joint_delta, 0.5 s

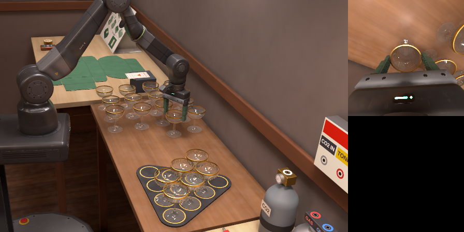R joints -16 52 78 0 50 -28, 612 88 97, 0 0 -100, -70 72 0, 84. Torso joints 483. Base. Camera 288 -1489 908, 18 87 -45, 98 -17 6

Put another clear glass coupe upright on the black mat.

R503485495500520496493 B500500500
